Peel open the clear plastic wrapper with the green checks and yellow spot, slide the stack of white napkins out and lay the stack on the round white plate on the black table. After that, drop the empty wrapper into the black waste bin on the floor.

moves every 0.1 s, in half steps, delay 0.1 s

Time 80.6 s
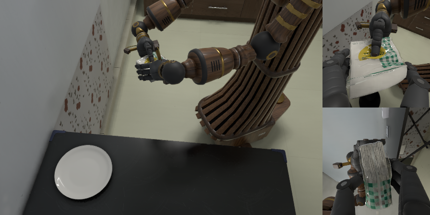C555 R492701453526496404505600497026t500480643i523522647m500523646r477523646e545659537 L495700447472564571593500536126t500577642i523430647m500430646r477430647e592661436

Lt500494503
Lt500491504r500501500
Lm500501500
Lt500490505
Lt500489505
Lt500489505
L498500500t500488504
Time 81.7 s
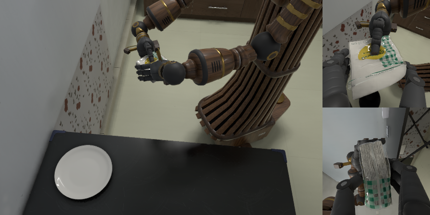C555 R492701453526496404505600497026t500479643i523522647m500523646r477523646e545658537 L496700447473564571593500536125t500572645i523430647m500430647r477430647e592661435

hold
hold
hold
L499500496
L500498490t500492503
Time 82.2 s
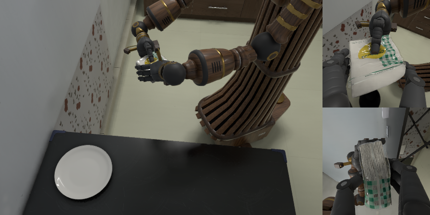C555 R492701453526496404505600497026t500479644i523522647m500523646r477523646e545659537 L496700446472564571593500536122t500570645i523430647m500430647r477430647e592661435

L503498484t500493502
L503496482
L506496479t500494502
L509496477t500495502
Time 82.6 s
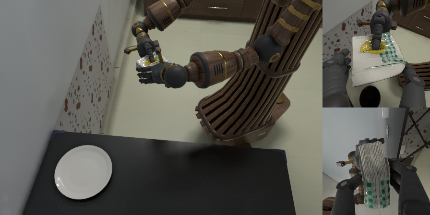C555 R493701453526496404505600497026t500479644i523522647m500523646r477523646e545659537 L497700443472564571593500536121t500569646i523430647m500430647r477430647e593661433

L510498480t500496502
L510498482t500497501
L507496485t500499500
L506496489
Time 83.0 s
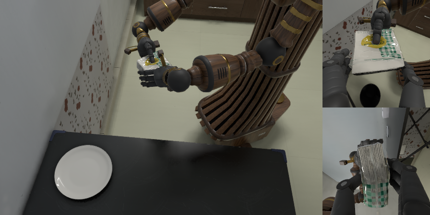C555 R493701452526496404505600497026t500479644i523521646m500523646r477523647e545659536 L499699438472564571593500537119t500567647i523430647m500430647r477430647e595661429

Lt500501499
Lt500502499
Lt500503499
Lt500503499
Lt500503499
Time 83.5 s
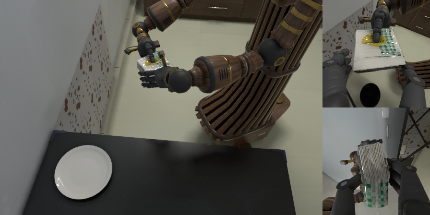C555 R493701452526496404506600497026t500479644i523521646m500523646r477522647e546659536 L499699437471564571593500537122t500570645i523430647m500430647r477430647e596661428

hold
Lt500502499
L502500498500498500500t500501500
L506500499500490500500
L510500502500482500500
L512500502500476500500
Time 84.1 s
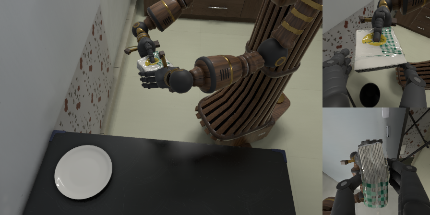C555 R493701452526496404506600497026t500479644i523521646m500523646r477522646e545659536 L500699437469564570592500540125t500572645i523430647m500430647r477430647e597662429

L512500502500478500500t500499500
L508500502500486500500
hold
hold
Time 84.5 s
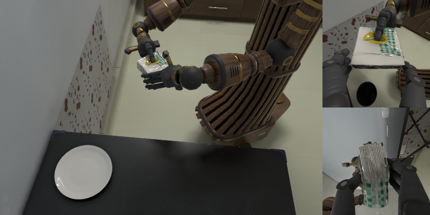C555 R493701452526496404505600497026t500479644i523521646m500523646r477522646e545659536 L502699437459565564584500554124t500571645i523430647m500430647r477430647e605664432

Lt500500499m500503500
Lt500498500m500506501
Lm500506501
Lt500497501m500506501
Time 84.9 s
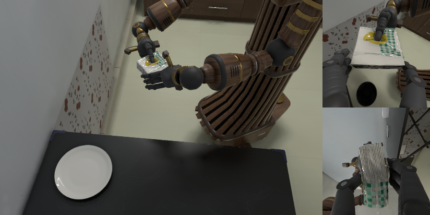C555 R493701452526496404506600497026t500479644i523521646m500523646r477522646e545659536 L502699437459565565585500553120t500571645i523430647m500433647r477430647e605664432

Lt500497501m500505501
Lt500497500m500505500
Lm500504500
Lt500498500m500503500
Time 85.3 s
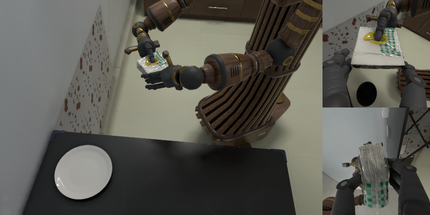C555 R493701452526496404505600497026t500479644i523521646m500523646r477522646e545659536 L502699437459565565585500553107t500566645i523430647m500442648r477430647e605664432

Lt500497500m500504500
Lt500496501
hold
Lt500496501m500504500
Rr500490497 Lt500496500
Rt500511496i500493498m500492498r500493498
Rt500502499i500499499m500498499r500498499 Lm500504500
Rt500495501i500503500m500502500r500502500 Lt500496500
Rt500496501i500503500r500502500 Lt500495501
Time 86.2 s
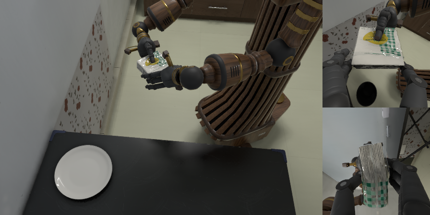C555 R493701452526496404505600497030t500476644i523523647m500524646r477524647e545659536 L502699437459565565585500553102t500563645i523430647m500444647r477430647e605664432

Rt500497501i500502500r500501500 Lm500504500
Rt500499500 Lt500495500
hold
Ri500499500 Lm500505500
Lt500495500
Rt500501500 Lt500494500
Rr500499500
Rt500502500 Lt500494500
Rt500501500 Lt500494500
Rt500503499i500498499r500498499 Lt500493500
Rm500499500
Lt500493500
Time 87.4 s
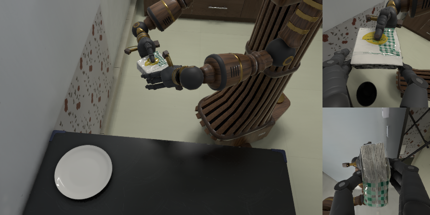C555 R493701452526496404506600497035t500473645i523525646m500526646r477526646e545659536 L502699437459565565585500553095t500557644i523430647m500444646r477430647e605664432

R500498502 Lt500493500
R499498504
R497500506
R497500507
R496500509
R496500509
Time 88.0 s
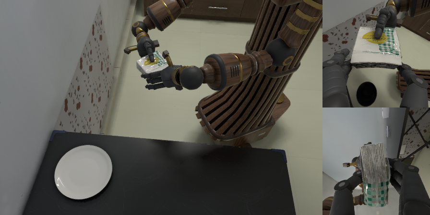C555 R492701453526496404506600497035t500473645i523525646m500526647r477526646e545659537 L502699437459564565585500553094t500555644i523430647m500444646r477430647e605664432

R494498509
R494498509r500498500
R496498509
hold
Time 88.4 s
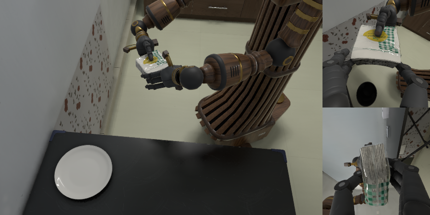C555 R491701455526496404506600497035t500473645i523525646m500526647r477526646e544658538 L502699437459564565585500553093t500554644i523430647m500444646r477430647e605664432

hold
hold
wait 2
Rt500506499i500497500m500497499r500496499 Lt500513501i500507500m500491500r500507500
Rt500510498i500494499m500495499r500494499 Lt500516501m500489500
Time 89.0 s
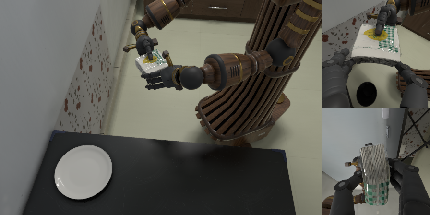C555 R491701456526496404506600497035t500473645i523525646m500526647r477526647e544658538 L502699437459565565585500553095t500556645i523431647m500443647r477432647e605664432

Rt500513496i500493498m500493498r500492498 Lt500516500m500490500r500505500
Rt500513496i500493498m500493498 Lt500505500m500497500
Ri500493498m500493498r500493498 L500498502t500498500m500502500
Rm500493499 L499500504
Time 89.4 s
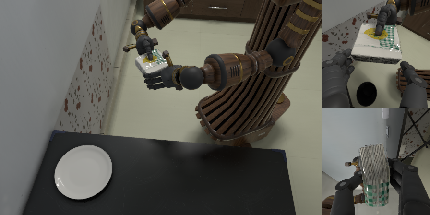C555 R491701456526496404505600497030t500476644i523523646m500524646r477524646e544658538 L502699437459565565585500553117t500569645i523437647m500434647r477437647e605664432

L497500506t500497500
Ri500494499 L497500506
Rr500493499 L497498504
Ri500494499 L500498502
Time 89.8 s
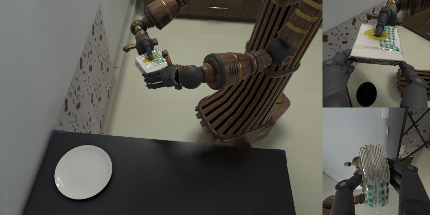C555 R491701456526496404505600497030t500476644i523522646m500524646r477524646e544658538 L501700438459565565585500553111t500565645i523437647m500437647r477437647e605664433

hold
Rt500512496
hold
Rm500493498 L500496502500502500500t500499500
L495492503500504500500t500494501i500503500m500503500r500503500
L493492507500506500500t500499500i500501500m500501500r500501500
L494496509t500494501i500503500m500503500r500503500
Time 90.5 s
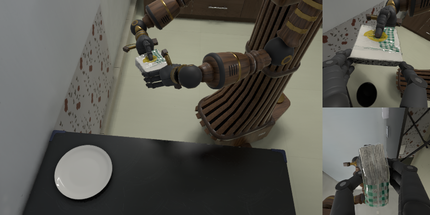C555 R491701456526496404505600497029t500476644i523522646m500523646r477523647e544658538 L501699439460565565585500552109t500564645i523437647m500437647r477438647e604664433

L494498509t500501500i500501500m500501500r500501500
R500500500 L494500511t500496500i500502500m500502500r500502500
L493500513t500493501i500504501m500504501r500504501
L493502515t500494501r500503501
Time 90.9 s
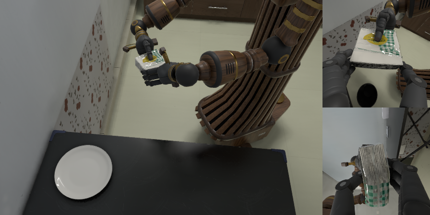C555 R491701456526496404506600497029t500476644i523522646m500523646r477523647e544658538 L499698441461565566586500551106t500562646i523439647m500439647r477440647e601663434

L493502515t500497500i500502500m500503500r500502500
Rt500511497i500494499 L491502517t500499500m500502500r500500499
L493502515t500500499
L493500515
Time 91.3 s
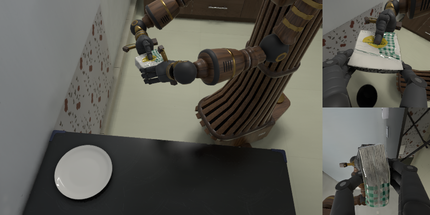C555 R491701456526496404505600497029t500477644i523522646m500523646r477523647e544658538 L497699443461565566586500551103t500560646i523441647m500439646r477442647e600663437

L495500513t500499500
Rr500493498
Lt500500501
hold
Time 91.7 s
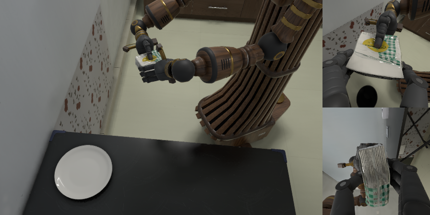C555 R491701456526496404506600497029t500477644i523522646m500523646r477523647e544658538 L496699445461565566586500551105t500561645i523441647m500439646r477440646e599663438

hold
L500500502502504500500t500500499i500501500r500501501
L500500500502508500500t500502500i500498500m500500501r500499501
L505498497500506500500t500504500i500495500m500497501r500496501
L505498493t500505500i500495500m500497500r500496500
Ri500494498 L508498489i500496500
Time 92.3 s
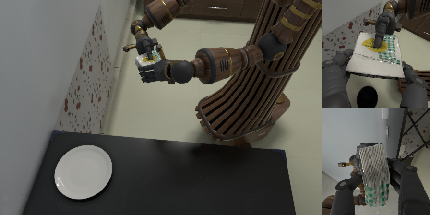C555 R491701456526496404506600497029t500476644i523522646m500523646r477523647e544658538 L496699445463564567587500548108t500563645i523438647m500438647r477438647e598663437

L509498487i500499500
L506498489m500499500
L504498491
Rt500512496 L503498494
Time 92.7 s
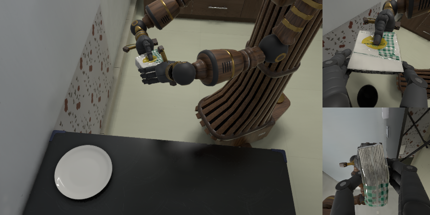C555 R491701456526496404505600497029t500476644i523522646m500523646r477523646e544658538 L498699443463564567588500548114t500567645i523435647m500435646r477435646e599663435

hold
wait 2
L500498500t500494500i500505500m500508500r500506500
Lm500510500
L502498498i500505500m500505500
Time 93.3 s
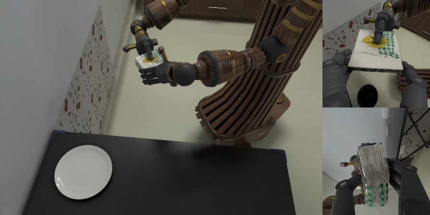C555 R491701456526496404505600497029t500476644i523522646m500523646r477523646e544658538 L498698442463564567588500548109t500565645i523437647m500438647r477438646e600663434

R500498500 L502498498i500505500m500505500r500506500
Lt500498500i500505500
Lt500497500
Lt500496500
Lt500495500i500503500
Lt500497501r500503501
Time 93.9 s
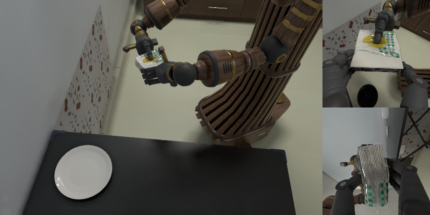C555 R491701456526496404505600497029t500476644i523522646m500523646r477523646e544658538 L498698442463564567588500548102t500561645i523443646m500442646r477444646e600663434

Lt500492501i500505501m500506501r500506501
Lt500486502i500508501m500509501r500509501
Lt500485501i500509501m500510501r500509500
Lt500486501
Lt500490500
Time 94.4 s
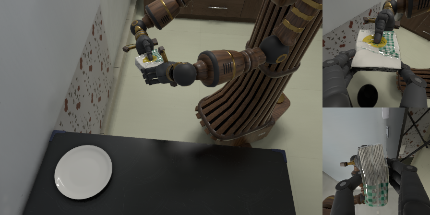C555 R491701456526496404505600497029t500476644i523522646m500523646r477523646e544658538 L498698441463564567588500548093t500555646i523446647m500445647r477450647e600663434

Lt500494500i500505500m500506500r500503500
Rt500509498i500496499m500495499r500495499 Lt500496500i500504500m500505500r500502500
Rt500503500i500500499m500499500r500499500 Lt500497500
Rt500497500i500503500m500502500r500502500 Lt500497500r500502500
Rt500497500i500504500m500502500r500503500 Lt500497500m500504500r500502500
Rt500497500m500502500 Lt500497500i500503500
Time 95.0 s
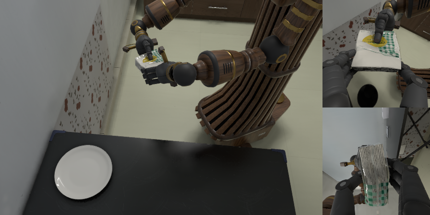C555 R491701456526496404505600497032t500474645i523524646m500525647r477525647e544658538 L498698441463564567588500548095t500558645i523446647m500445646r477449646e600663434

Lr500501500
R499500504500498500500 Lt500497500
R497500507502494502500
R494500509502494502500t500501500m500499500
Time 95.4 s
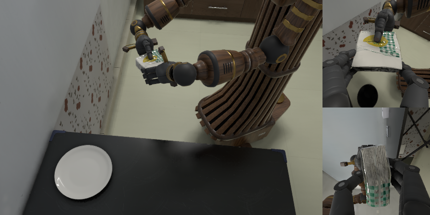C555 R491701456528496404505600497037t500472645i523527646m500527647r477527647e543658538 L498698442463564567588500548097t500559644i523446646m500445646r477449646e600663434

R494500509502494502500i500499500 Lt500496501m500503500
R494500511502492502500 Li500502500
R494500511502492502500
R496500509502494502500r500499500
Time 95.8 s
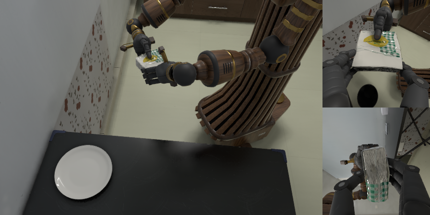C555 R489701458533497406504600499037t500472645i523526646m500527647r477527647e538656538 L498698442463564567588500548098t500560644i523446646m500445646r477449646e600663434

R496500509501494504500
R494500511501494504500
R494500511502494502500
R494502511502494502500m500498500
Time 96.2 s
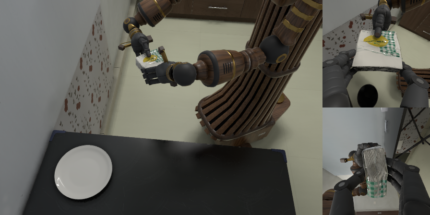C555 R488702461537499407501600500037t500472645i523526646m500527647r477527647e533653537 L498698442463564567588500548098t500560644i523446646m500445646r477449646e600663434

R494500509502492502500m500499500
R497500506
hold
Rt500502500
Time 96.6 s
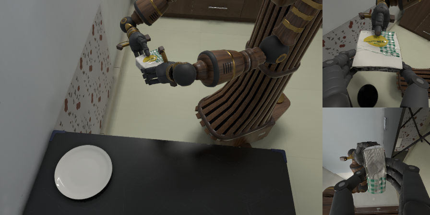C555 R487702462541500409500600500037t500472645i523526646m500526647r477526647e529650536 L498698442463564567588500548098t500560644i523446646m500445646r477449646e600663434

Rm500499499
hold
hold
R497500507t500502499 Lt500494500i500503500r500502500
R495500513 Lt500491501i500505500m500506500r500504500
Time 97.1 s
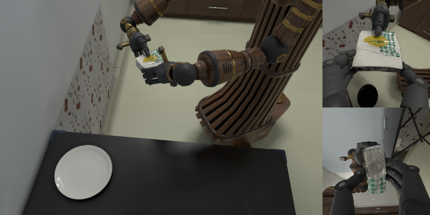C555 R487702462541500409500600500036t500472645i523526646m500526646r477527647e529650536 L498698442463564567588500548098t500560644i523446646m500445646r477449646e600663434

R495500513 Lt500488501i500506500m500507500r500505500
R496500511 Lm500507501
Lt500491501m500506501
Rm500498500r500499499 Lt500493501i500504501m500505501r500503501
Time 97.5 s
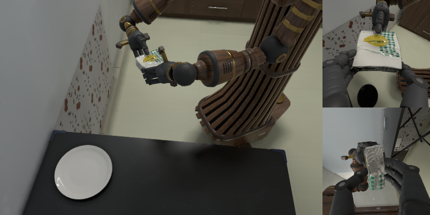C555 R486702464541500409500600500035t500473645i523526646m500526646r477527647e528649537 L498698442463564567588500548093t500557645i523448646m500447646r477451646e600663434

Lt500494501r500502501
Lt500495500i500503500m500504500
Rt500501500r500499500 Li500503500r500501500
Rt500500501m500499500 Lt500496501m500503500
Rt500501500i500499500m500498500
R500498502t500505500i500495500m500495500r500495500 Lt500496501i500502500
R497498506 Lt500495501
R497500507t500505500m500495500 Lt500493501i500503501
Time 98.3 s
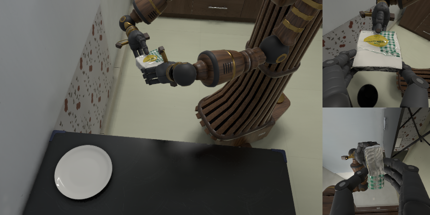C555 R486702465541500409500600500033t500474645i523524646m500524647r477525647e528649537 L498698442463564567588500548096t500560645i523447646m500446646r477450647e600663434

R497500507t500506500i500495500m500494500r500495500 Lm500504501r500502500
R497500507i500495500r500495500 Lt500492501m500505501r500503500
R497498507t500502499i500495500m500493499r500494500 Lt500491501i500505500
Ri500494500m500492499r500494499 Lt500489501i500506500m500507500r500504500
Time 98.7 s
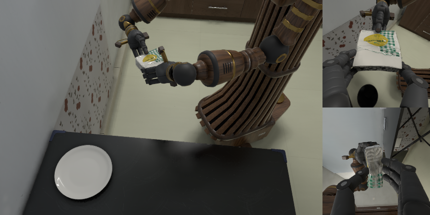C555 R485702466541500409500600500028t500475646i523520647m500522648r477522647e526648538 L498698442463564567588500548095t500559645i523447647m500446647r477450647e600663434

R501498504i500495500r500493499 Lr500504500
Ri500494500m500493499r500493499 Lt500491501m500506500
R500500502t500502499i500494500m500492499r500493499 Lt500493500i500504500m500504500r500502500
R500500502i500494499r500493499 Lt500494500i500503500
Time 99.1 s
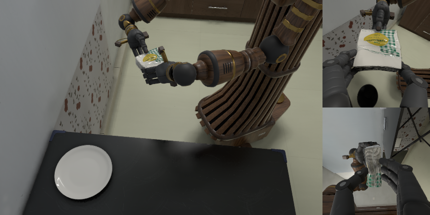C555 R485702467541500409500600500026t500473646i523515647m500517648r477517647e527649538 L498698442463564567588500548093t500558645i523448647m500447647r477451647e600663434

Ri500493499m500492499r500493499 Lt500495500m500503500r500501500
R500498502t500502499i500493499m500492499r500493499 Li500503500
Rm500492499r500493499 Lt500495501i500503500
R500498502i500494499m500492498r500493499 Lt500495501r500501500
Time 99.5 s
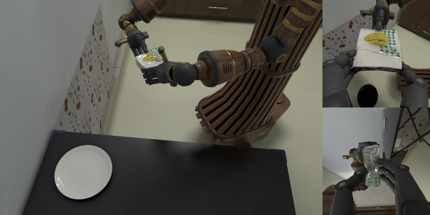C555 R485702467541500409500600500022t500472646i523508647m500512648r477512647e526648538 L498698442463564567588500548095t500559644i523448647m500447646r477451647e600663434

Ri500495500m500493499r500494500 Li500503500
Ri500496500m500494499r500495500 Lm500503500r500501500
Ri500496500m500495500r500494500 Lt500495500i500502500
Ri500497500m500495500r500494500
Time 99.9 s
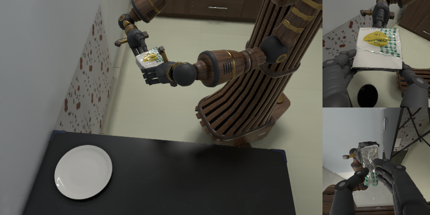C555 R485702467541500409500600500013t500473645i523503646m500504647r477506647e526648538 L498698441463564567588500548096t500560644i523447646m500446646r477450646e600663434

Rt500503500i500499500m500499500r500498499
Rt500512497i500495498m500495497r500494497 Lt500495501
R502498498t500520494i500491496m500491495r500491495
Rt500522491i500489494m500489494r500488494
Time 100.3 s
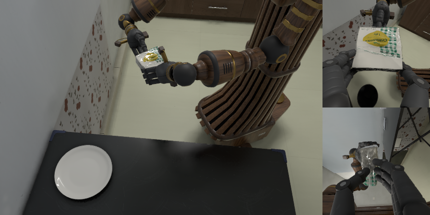C555 R485702467541500409500600500000t500482643i523498645m500499645r477500645e526649538 L498698441463564567588500548097t500560644i523447646m500446646r477450646e600663434

R502498500t500517493i500491496m500490496 Lt500493501i500504500m500504500
Rr500492497 Lr500502500
hold
Rt500511495m500488494
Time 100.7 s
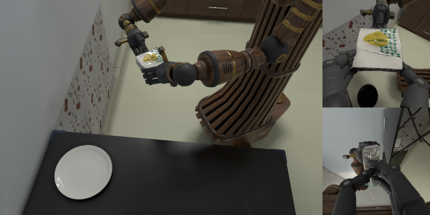C555 R485702467541500409500600500000t500489641i523489641m500501646r477492642e527649539 L498698442463564567588500548096t500560644i523447646m500446646r477450646e600663434

Rt500511495m500488494 Li500503501
hold
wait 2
R499498504t500507497i500506502m500492496r500504501 Lt500493501i500504500
R497498507t500493502i500519505m500511501r500515504 Lm500505500
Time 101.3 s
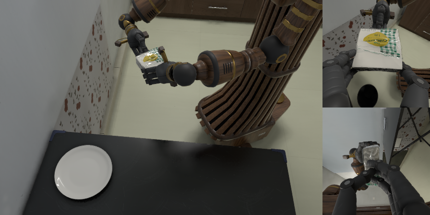C555 R485702467541500409500600500000t500490641i523489641m500501647r477491642e527649539 L498698442463564567588500548096t500560644i523447647m500446646r477450646e600663434

R496500509t500479504i500538506m500525501r500535505
R497500507t500475504i500539504m500530500r500537504
R497498506m500523499 Lm500504501
Rm500514499r500516500 Lt500494501i500503500
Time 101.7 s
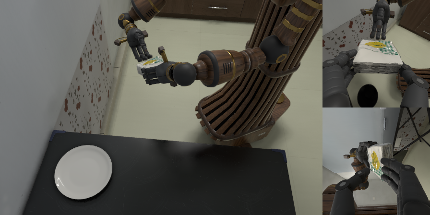C555 R484702469541500409500600500034t500472645i523524647m500525647r477523647e526648539 L498698442463564567588500548096t500559644i523448646m500446646r477452646e600663434

Lt500495501
hold
Li500502500
Rr500501500
hold
R502500498
R503500496
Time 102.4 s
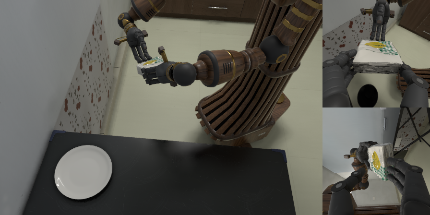C555 R484702469541500409500600500051t500465645i523533647m500534647r477534647e526648539 L498698442463564567588500548097t500560644i523447646m500445646r477452646e600663434

R503500494 Lt500495500
hold
hold
hold
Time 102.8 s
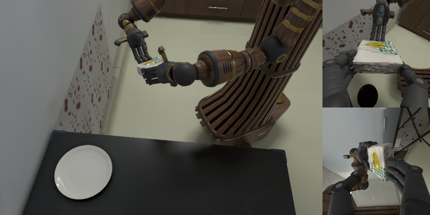C555 R484702468541500409500600500051t500465645i523533647m500534647r477534647e526648539 L498698442463564567588500548097t500559644i523447646m500445646r477452646e600663434

L502498498504500501500t500492501i500504500m500506500r500501500
L503500494507500503500t500487501i500507500m500509500r500504500
L506500491513500509500t500482501i500509500m500511500r500507500
L506502489518500510500i500509500m500511501
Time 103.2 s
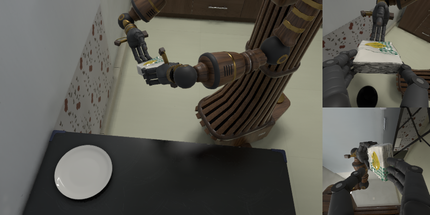C555 R484702468541500409500600500051t500465645i523533647m500534647r477534647e526648539 L499698441461560570588500548092t500556645i523449646m500447646r477454646e601663432

L506502491522500512500m500510501
L505502493524500513500t500490501i500506501m500509501r500502501
L505504495524500513500t500493500m500507500r500501500
L503504494524500513500t500494500i500505500r500499500
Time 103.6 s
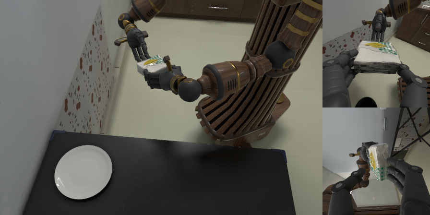C555 R484702468541500409500600500051t500465645i523533647m500534647r477534647e526648539 L500699439457545578588500548090t500554645i523450647m500447646r477456647e603663427

L503502496522500512500t500494501i500504500m500506501
L500500498517500509500t500495501
L500500500511498506500i500503500
Lt500494500m500506500
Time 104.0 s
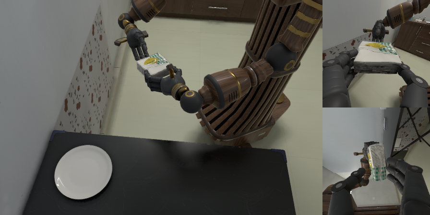C555 R484702468541500409500600500051t500465645i523533647m500534647r477534647e526648539 L500699439454529584588500548093t500557645i523449647m500447646r477455647e603662424

L502500500502500500500t500494500r500499500
hold
Lt500494501
Lt500494501
Li500503500
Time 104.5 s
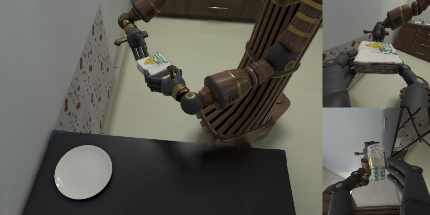C555 R484702468541500409500600500051t500465645i523533647m500534647r477534647e526648539 L500699439454528584588500548094t500558644i523449647m500447646r477454647e603662424

R503504493500504500500
R505510483500508500500
R513508476500510500500
R516500471500508500500
